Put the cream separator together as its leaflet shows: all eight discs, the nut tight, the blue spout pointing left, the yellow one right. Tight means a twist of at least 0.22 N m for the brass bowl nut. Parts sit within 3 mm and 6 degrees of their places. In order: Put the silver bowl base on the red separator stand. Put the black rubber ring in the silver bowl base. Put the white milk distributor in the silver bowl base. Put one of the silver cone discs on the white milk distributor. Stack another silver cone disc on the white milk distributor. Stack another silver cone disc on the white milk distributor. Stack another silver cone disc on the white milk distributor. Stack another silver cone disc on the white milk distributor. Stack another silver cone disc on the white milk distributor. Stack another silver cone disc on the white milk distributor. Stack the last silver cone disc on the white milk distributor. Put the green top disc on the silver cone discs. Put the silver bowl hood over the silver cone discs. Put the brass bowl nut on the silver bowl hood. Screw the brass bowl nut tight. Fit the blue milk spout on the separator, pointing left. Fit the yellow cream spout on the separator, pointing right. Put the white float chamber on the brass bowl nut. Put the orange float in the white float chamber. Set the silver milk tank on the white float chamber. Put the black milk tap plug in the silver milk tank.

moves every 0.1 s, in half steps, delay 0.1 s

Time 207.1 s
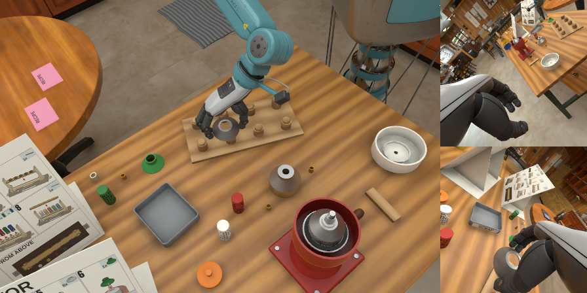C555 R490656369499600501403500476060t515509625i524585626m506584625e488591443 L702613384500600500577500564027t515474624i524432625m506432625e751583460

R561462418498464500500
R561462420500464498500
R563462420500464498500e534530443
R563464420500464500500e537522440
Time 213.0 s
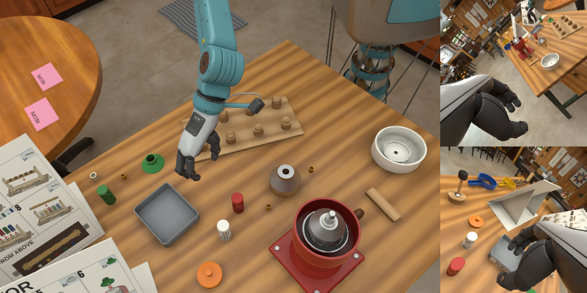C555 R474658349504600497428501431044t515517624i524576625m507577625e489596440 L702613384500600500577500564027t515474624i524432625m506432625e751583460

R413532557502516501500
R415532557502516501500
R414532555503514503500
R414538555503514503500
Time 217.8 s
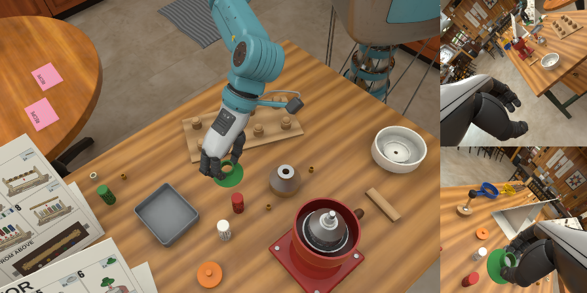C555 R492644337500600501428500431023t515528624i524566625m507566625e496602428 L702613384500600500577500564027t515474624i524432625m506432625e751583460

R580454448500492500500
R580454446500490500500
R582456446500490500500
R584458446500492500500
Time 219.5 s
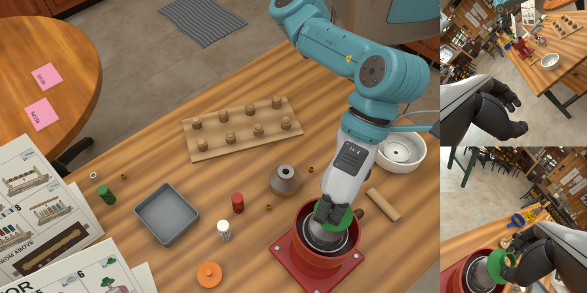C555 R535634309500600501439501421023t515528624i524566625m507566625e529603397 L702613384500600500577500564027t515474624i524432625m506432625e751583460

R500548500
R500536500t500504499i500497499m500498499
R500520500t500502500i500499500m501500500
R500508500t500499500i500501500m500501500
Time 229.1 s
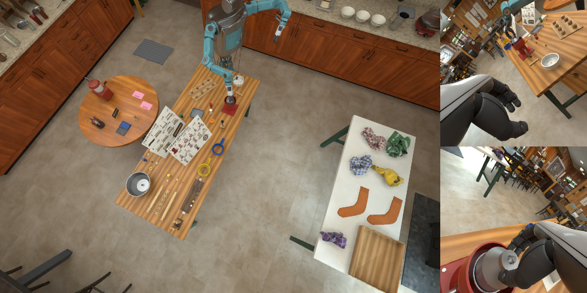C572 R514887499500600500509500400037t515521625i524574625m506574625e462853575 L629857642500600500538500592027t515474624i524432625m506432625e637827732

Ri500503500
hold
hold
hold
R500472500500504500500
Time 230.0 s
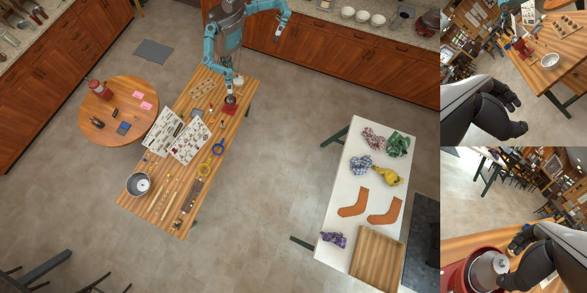C572 R513879500500600500505500400048t515515625i524578625m506578625e461849574 L629857642500600500538500592027t515474624i524432625m506432625e637827732

R407472516500512500500e421490509
R396484519500512500500e409490516
R396488519500514500500
R396490519502514500500
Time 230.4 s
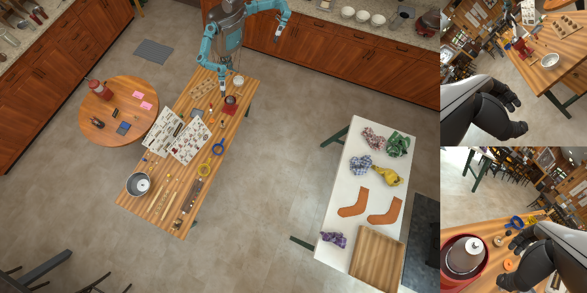C572 R495872503500600500496500400048t515515625i524578625m506578625e446847576 L629857642499600500539500592027t515474624i524432625m506432625e637827732

R396490519502514500500
R396490519500512500500
R396490519500512500500
R396490519502514500500
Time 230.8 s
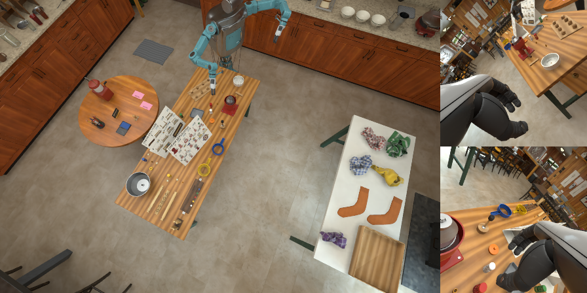C572 R473870507500600500486500401048t515515625i524578625m506578625e429844583 L629857642499600500539500592027t515474624i524432625m506432625e637827732

R396490519502514500500
R396490519500514500500
R396488519500512500500
R396488519500514500500
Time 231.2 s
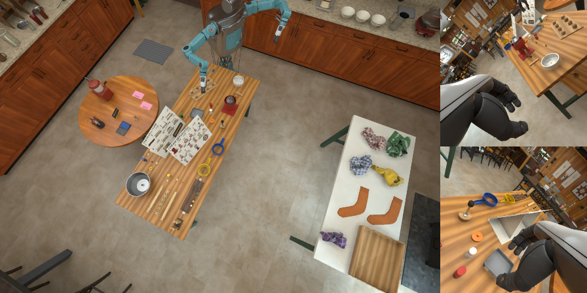C572 R451868511500600500477500403048t515515625i524578625m506578625e414835593 L629857642499600500539500592027t515474624i524432625m506432625e637827732

R396490519500514500500
R396490519500514500500e466448551
R399490518502512500500
R414492515500510500500
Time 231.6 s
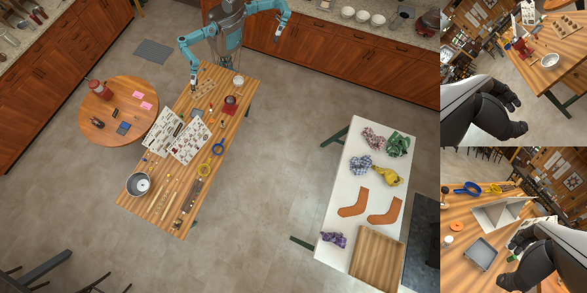C572 R430866515500600500467500406048t515515625i524578625m506578625e405822604 L629857642499600500539500592027t515474624i524432625m506432625e637827732

R433492512500508500500
R463496507
hold
R500500500500502502500
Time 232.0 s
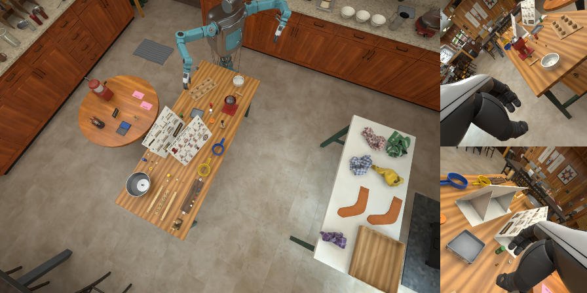C572 R415864518501600500462500408048t515515625i524578625m506578625e402817611 L629857642500600500538500592027t515474624i524432625m506432625e637828732

hold
R500500500
hold
B501501499
B503504496
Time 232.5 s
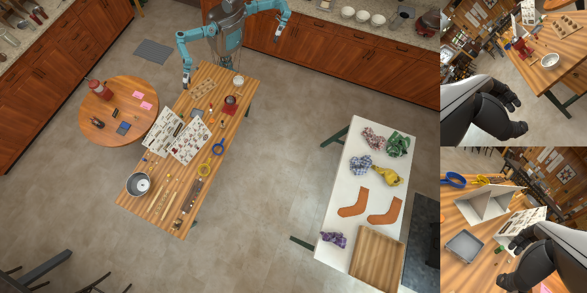C572 R415864518500600500461500408048t515515625i524578625m506578625e402817611 L629857642500600500538500592027t515474624i524432625m506432625e637828732

B507509491
B511514486
B515519482
B519524478
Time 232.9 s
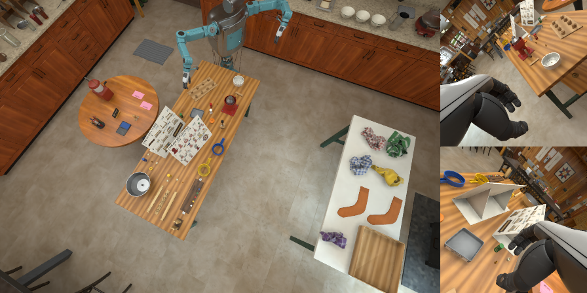C572 R415864520500600500459500409048t515515625i524578625m506578625e404817613 L631857639500600500541500591027t515474624i524432625m506432625e642828728

B523528473
B526531469
B529535466
B532538462
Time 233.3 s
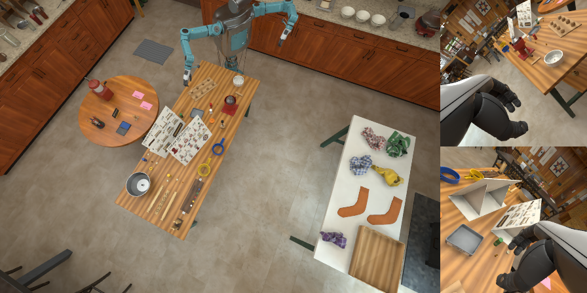C572 R417864527500600500452500412048t515515625i524578625m506578625e413817621 L642857628500600500548500588027t515474624i524432625m506432625e659828717

B534541458
B537544455
B540548453
B542550451
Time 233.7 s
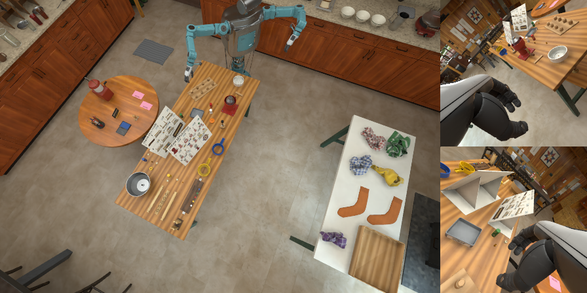C572 R419864538500600500441500419048t515515625i524578625m506578625e428817631 L655857610500600500559500581027t515474624i524432625m506432625e684828695

B544551449
B545552447
B546554446
B547555445
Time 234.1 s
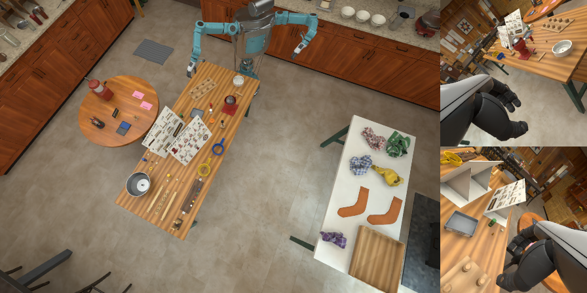C572 R425864551500600500429500429048t515515625i524578625m506578625e448817641 L670857585500600500570500571027t515474624i524432625m506432625e711828665

B547555445
B547555444
B547555445
B547554446
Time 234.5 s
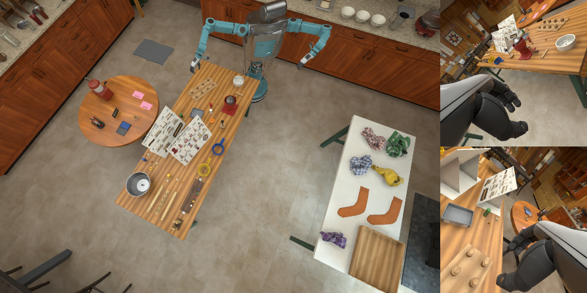C572 R433864563500600500418500442048t515515625i524578625m506578625e471817649 L680857556500600501581500558027t515474624i524432625m506432625e734828628

B545553447
B544552448
B542550450
B540547452
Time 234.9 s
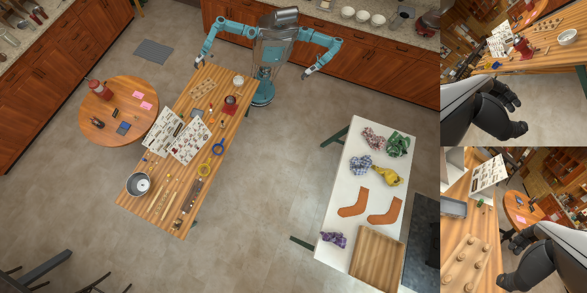C572 R443864574500600500410500456048t515515625i524578625m506578625e495817652 L686857526500600501590500544027t515474624i524432625m506432625e751828588

B538545455
B535542458
B532539462
B529535465
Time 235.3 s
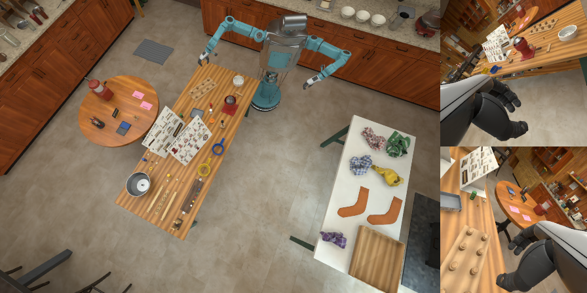C572 R453864581500600500405500469048t515515625i524578625m506578625e514817652 L686857501500600501595500531027t515474624i524432625m506432625e759828553

B526532468
B523528472
B519524477
B516519482
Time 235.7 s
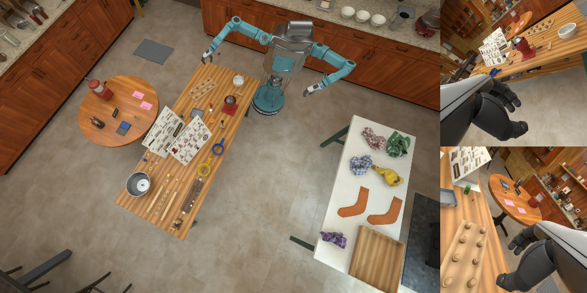C572 R460864586500600500402500479048t515515625i524578625m506578625e529817650 L684857483500600501598500521027t515474624i524432625m506432625e762828528

B512515486
B508510490
B504505495
B502502498
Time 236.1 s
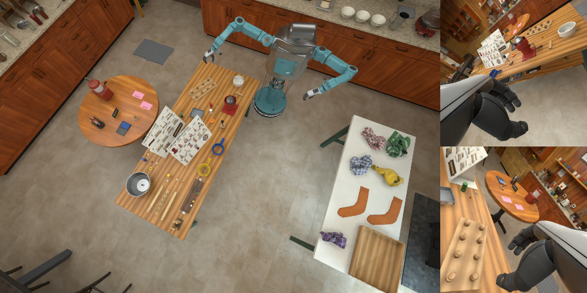C572 R464864588500600500401500483048t515515625i524578625m506578625e535817649 L683857474500600501599500517027t515474624i524432625m506432625e763828516

B504501499
B510502498
B517503497
B522505495
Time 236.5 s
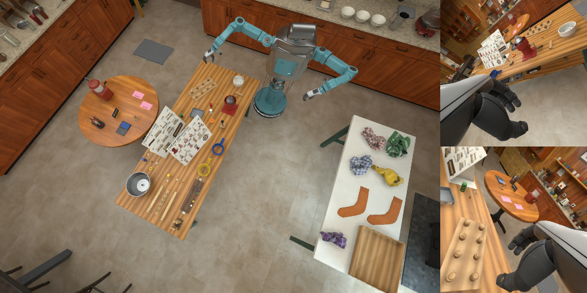C572 R464864587500600500401500484048t515515625i524578625m506578625e535817647 L682857473500600500599500516027t515474624i524432625m506432625e762828513

B527506494
B532507493
B537508492
B541509491
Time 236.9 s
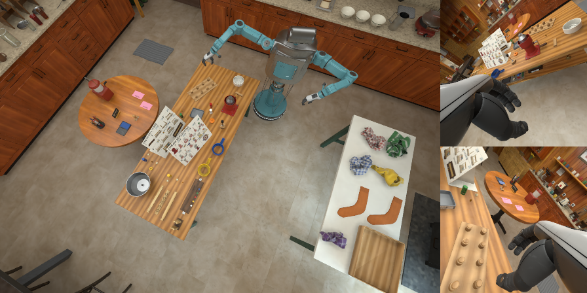C572 R462864579500600500401500486048t515515625i524578625m506578625e534817638 L678857460500600500599500515027t515474624i524432625m506432625e759828499

B546509490
B550510489
B554511489
B557512488
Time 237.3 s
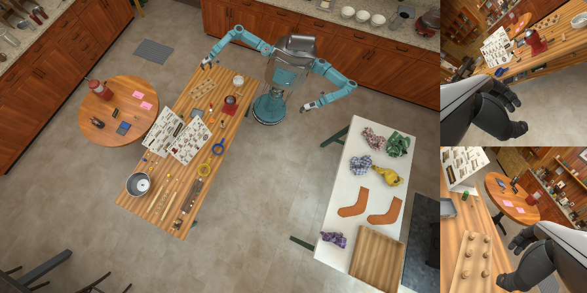C572 R458864565500600500401500489048t515515625i524578625m506578625e532817622 L670857440500600500599500512027t515474624i524432625m506432625e752828477

B560512487
B563513486
B566513486
B568514486
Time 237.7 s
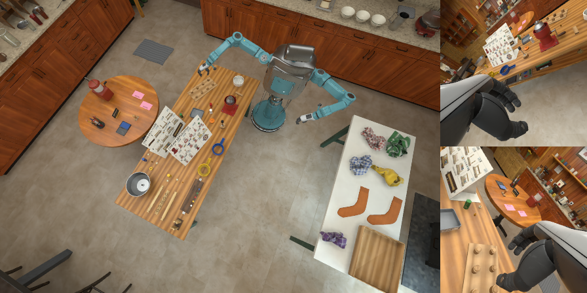C572 R452864546500600500400500493048t515515625i524578625m506578625e528817600 L659857413500600500600500508027t515474624i524432625m506432625e743828447

B570514486
B571514485
B571514484
B571515484
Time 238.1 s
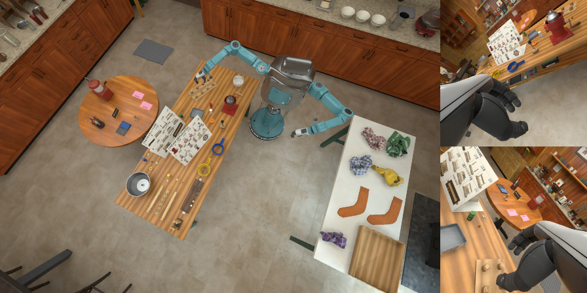C572 R444864525500600500400500497048t515515625i524578625m506578625e523817575 L646857383500600500600500503027t515474624i524432625m506432625e730828412

B572515485
B572514485
B570514485
B569514485
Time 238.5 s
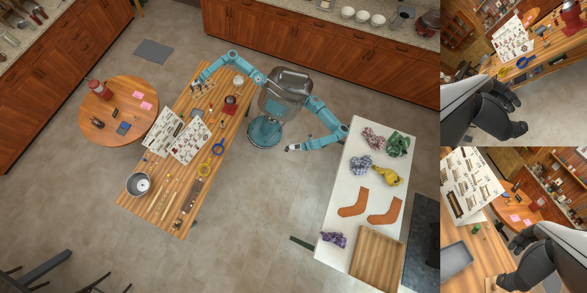C572 R435864504500600500400500502048t515515625i524578625m506578625e516817550 L630857352500600501600500499027t515474624i524432625m506432625e716828378

B567514486
B565513486
B563512487
B560512487
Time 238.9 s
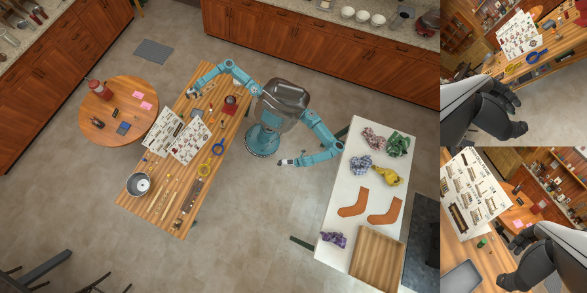C572 R425864484500600500400500506048t515515625i524578625m506578625e508817527 L613857324500600501600500494027t515474624i524432625m506432625e700828346

B556512488
B553511489
B549510490
B545509490
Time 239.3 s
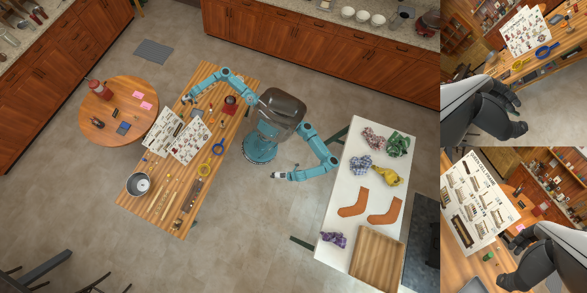C572 R417864467500600500400500510048t515515625i524578625m506578625e501817507 L599857300500600501600500490027t515474624i524432625m506432625e686828319

B540508491
B535507492
B530507494
B526506495
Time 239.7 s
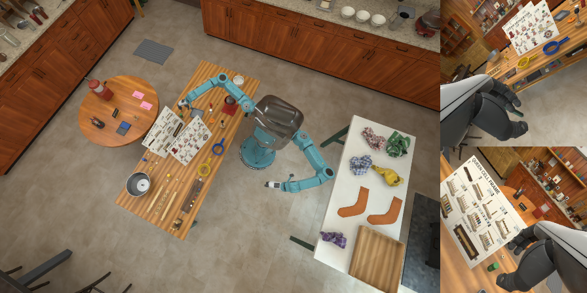C572 R410864456500600500401500513048t515515625i524578625m506578625e496817494 L587857284500600501599500488027t515474624i524432625m506432625e676828300

B521504496
B515503496
B509502498
hold
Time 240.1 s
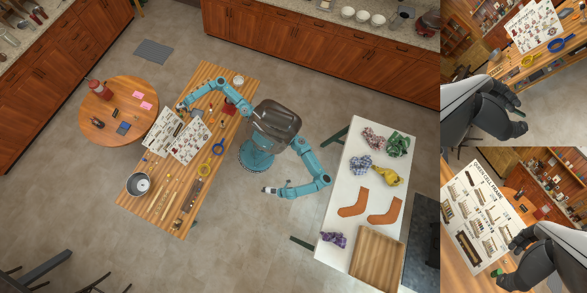C572 R406864450500600500401500514048t515515625i524578625m506578625e493817487 L581857275500600501599500486027t515474624i524432625m506432625e670828291

B503501499
B507502498
B513503497
B519504496
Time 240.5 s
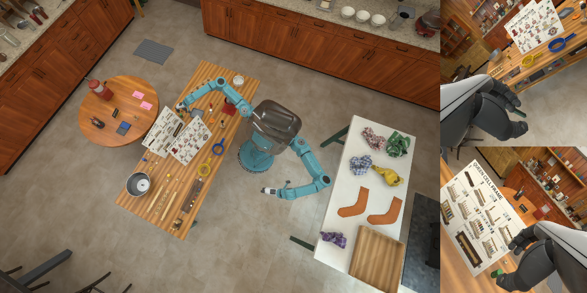C572 R406864449500600500401500514048t515515625i524578625m506578625e492817485 L580857274500600500599500486027t515474624i524432625m506432625e669827288

B524505495
B529506494
B534507493
B539508491
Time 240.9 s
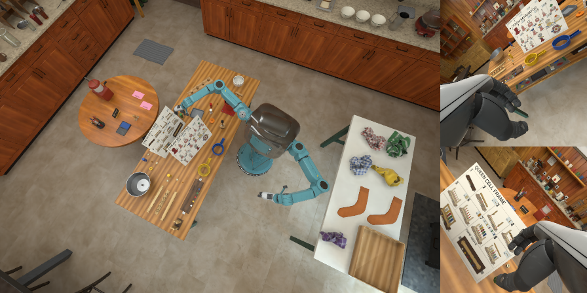C572 R402864443500600500401500516048t515515625i524578625m506578625e489817477 L573857265500600500599500485027t515474624i524432625m506432625e662828278

B544509490
B548510490
B552511489
B556512488
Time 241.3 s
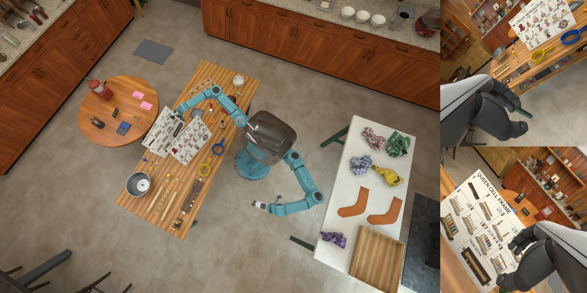C572 R394864431500600500402500519048t515515625i524578625m506578625e482817463 L561857249500600500598500482027t515474624i524432625m506432625e650828259

B559512487
B562512487
B564513486
B567514485
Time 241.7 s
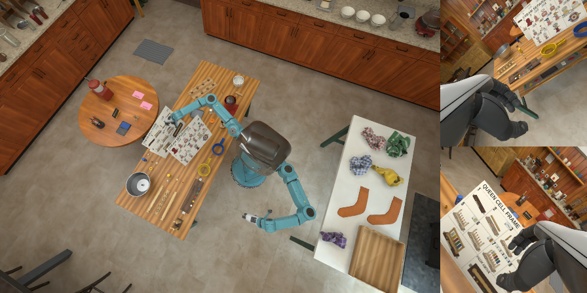C572 R384864416500600500403500522048t515515625i524578625m506578625e472817444 L543857227500600500598500478027t515474624i524432625m506432625e632828234

B569514485
B570514485
B571515484
B572515484
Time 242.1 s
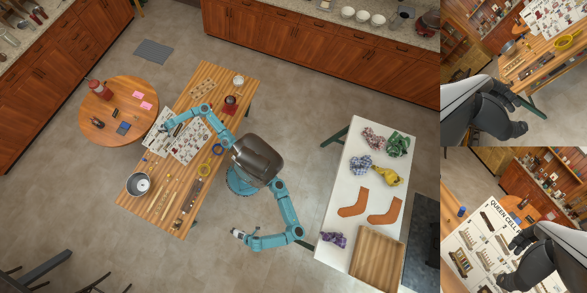C572 R370864398500600500404500527048t515515625i524578625m506578625e460817423 L520857202500600500596500474027t515474624i524432625m506432625e610828206

B572515485
B571514485
B571514484
B570514484
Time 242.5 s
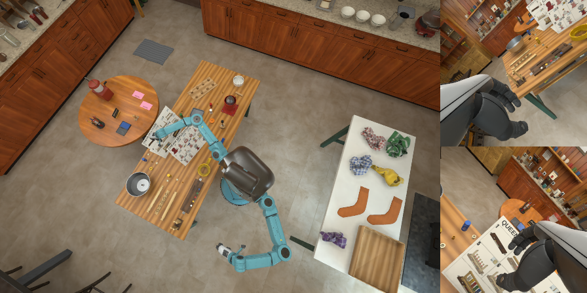C572 R355864380500600500405500531048t515515625i524578625m506578625e447817401 L496857177500600501595500469027t515474624i524432625m506432625e586828177

B568514485
B566514486
B564513486
B561513487
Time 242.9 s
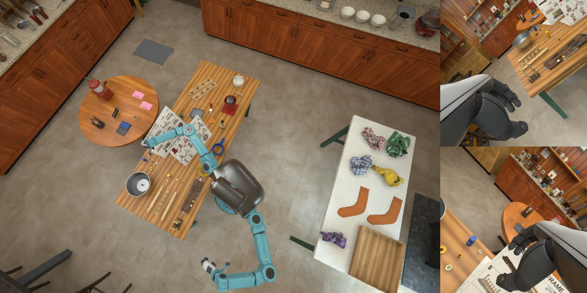C572 R340864364500600500407500536048t515515625i524578625m506578625e433817381 L471857155500600500593500465027t515474624i524432625m506432625e561828150

B558512488
B554511488
B550510489
B546510490
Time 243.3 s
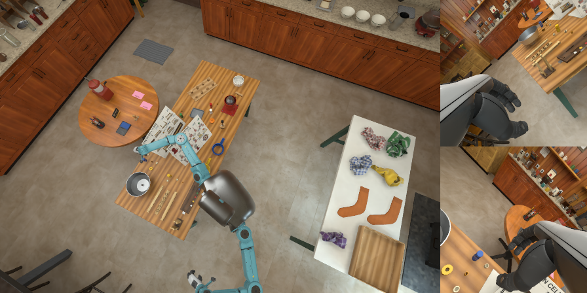C572 R327864351500600500408500539048t515515625i524578625m506578625e420817364 L450857137500600501592500461027t515474624i524432625m506432625e539828128

B542509491
B537508492
B532507493
B527506494
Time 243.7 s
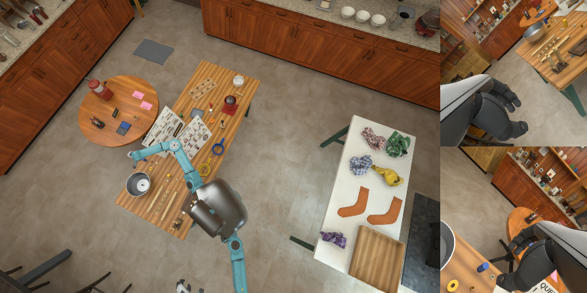C572 R317864342500600500409500542048t515515625i524578625m506578625e410817352 L434857124500600501591500458027t515474624i524432625m506432625e523828113

B522505495
B517503496
B511502497
B506501499
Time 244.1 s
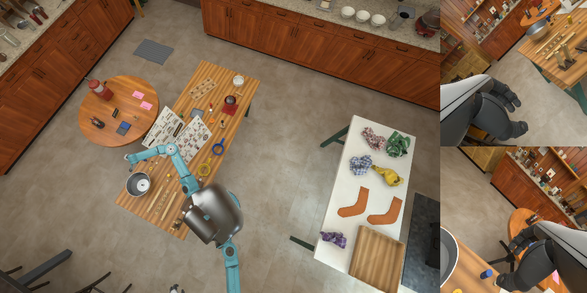C572 R311864337500600500410500543048t515515625i524578625m506578625e405817346 L425857118500600501590500457027t515474624i524432625m506432625e514828105

hold
hold
hold
hold
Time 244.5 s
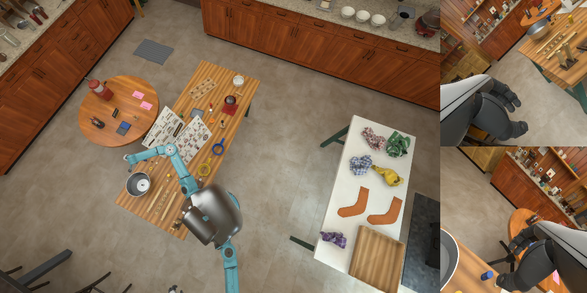C572 R311864336500600500410500544048t515515625i524578625m506578625e404817345 L424857117500600500590500457027t515474624i524432625m506432625e513828104

hold
B499501500
B492506501
B482512502
B476515503
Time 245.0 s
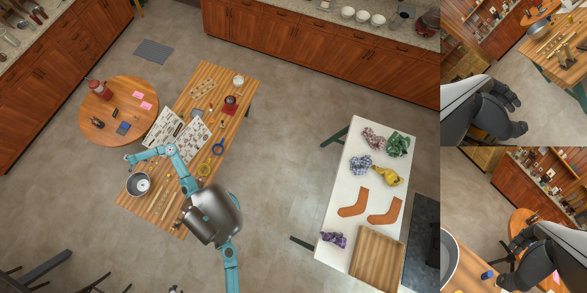C572 R311865336500600500410500543048t515515625i524578625m506578625e405817344 L424857117501600500590500457027t515474624i524432625m506432625e514828104

B481512503
hold
hold
hold
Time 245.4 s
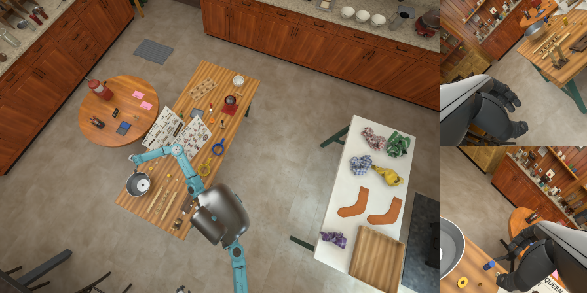C572 R321863335499600500410499543048t515515625i524578625m506578625e414817344 L436857117500600500591500458027t515474624i524432625m506432625e524827105

hold
hold
hold
hold
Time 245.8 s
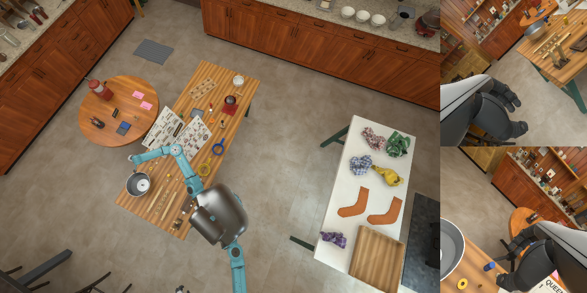C572 R320864335500600500410500543048t515515625i524578625m506578625e413817344 L435857117500600500591500457027t515474624i524432625m506432625e524828105

hold
hold
R500518500
R498542500
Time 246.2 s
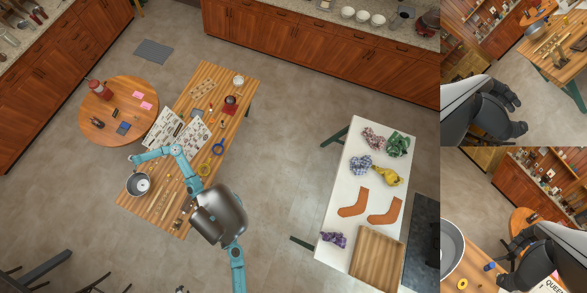C572 R320864335500600500410500543048t515515625i524578625m506578625e413817344 L435857117500600500591500457027t515474624i524432625m506432625e524828105

R498570500500502500500
R500586500
R500596500500502500500
R498598500
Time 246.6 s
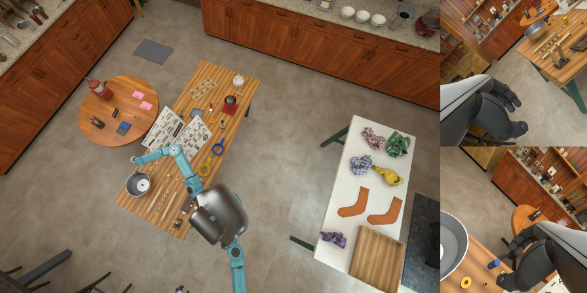C572 R320877335500600500410500544048t515515625i524578625m506578625e412819344 L434857117500600500591500457027t515474624i524432625m506432625e524828105

R498600500500502500500
R500600500
R500598500
R500598500500502500500
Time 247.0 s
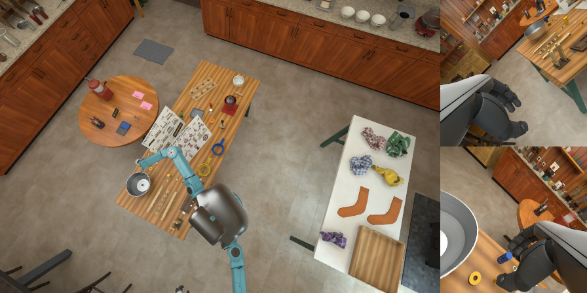C572 R319898335500600500411500545048t515515625i524578625m506578625e407824342 L434857117500600500591500457027t515474624i524432625m506432625e524828105

R498596500
R498592500
R500572500500502502500
R500548500
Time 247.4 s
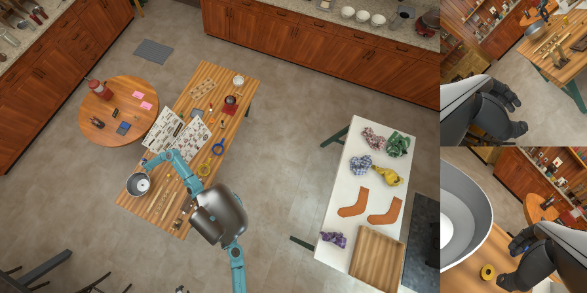C572 R319918335501600500411500546048t515515625i524578625m506578625e402832339 L434857117500600500591500457027t515474624i524432625m506432625e524828105

R500522500
hold
hold
R502528500
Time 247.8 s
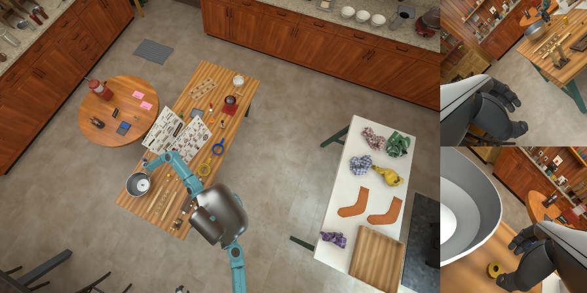C572 R319925335500600500411500546048t515515625i524578625m506578625e400836338 L434857117500600500591500457027t515474624i524432625m506432625e524828105

R502556500
R500564500
R500550500
R502528500
